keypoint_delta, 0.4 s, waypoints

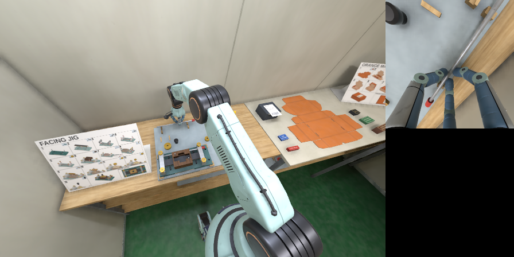R -94 675 579, 0 100 0, -24 -1 97, 13, tips 0 -13 148, 14 7 147, -13 7 147. Base. Camera 734, 0 79 61, 100 0 0

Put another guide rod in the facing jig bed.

R626463414498501514504501488t500503499i499497499m501497499 B500500500
